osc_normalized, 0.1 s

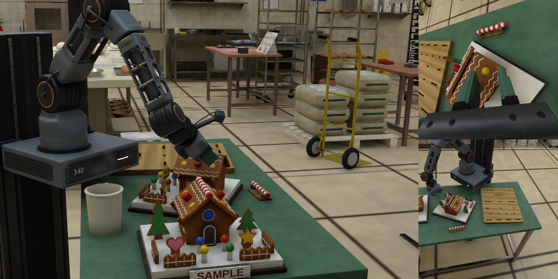R 496 137 164, 9 77 -63, 84 -40 -36, 31. Base. Camera 1330 -979 559, -58 78 -25, 80 60 1

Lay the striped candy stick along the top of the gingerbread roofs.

[0.055, 0.030, -0.004, -0.040, 0.021, -0.103, 0.46, 0.000, 0.000, 0.000]
